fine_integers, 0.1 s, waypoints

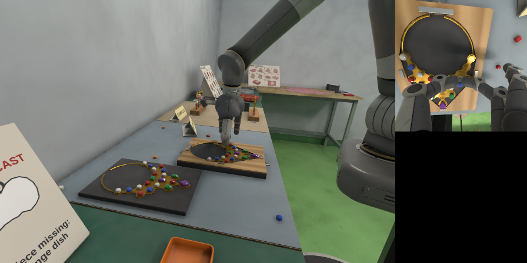R 515 63 848, 3 -8 -100, 34 -94 8, 5, tips 0 -18 158, 30 100 174, 0 11 160, -30 102 173. Base. Camera 217 747 1134, 50 -80 -33, -84 -54 5
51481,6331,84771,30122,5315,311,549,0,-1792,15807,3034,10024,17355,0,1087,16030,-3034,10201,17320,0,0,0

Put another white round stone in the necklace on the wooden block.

51426,6268,83525,30101,5298,204,0,0,-1411,15616,3034,10012,17365,0,573,15722,-3034,10209,17314,-3,2,6
